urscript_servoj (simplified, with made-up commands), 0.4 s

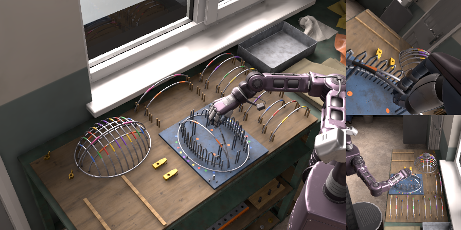R joints 89 92 -90 111 122 -44 -43, 433 -306 121, 20 19 -96, 65 71 27, 0, tips 12 35 103, 17 44 106, 4 45 104, -10 40 102, -24 41 91. Torso joints 614. Base. Camera 237 727 1269, 23 -65 -73, -93 -36 3
servoj([1.5501, 1.6036, -1.5779, 1.9334, 2.1207, -0.7631, -0.7477])
rq_move(255)
set_thumb([0.012, 0.035, 0.103])
set_index([0.017, 0.044, 0.106])
set_middle([0.004, 0.045, 0.104])
set_ring([-0.010, 0.040, 0.102])
set_little([-0.024, 0.041, 0.091])
set_torso([0.614])
set_base([0.000, 0.000, 0.0000])

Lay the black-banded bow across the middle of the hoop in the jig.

servoj([1.6039, 1.6000, -1.4890, 1.9293, 2.1048, -0.8779, -0.6539])
set_thumb([0.013, 0.038, 0.102])
set_index([0.017, 0.040, 0.105])
set_ring([-0.011, 0.040, 0.102])
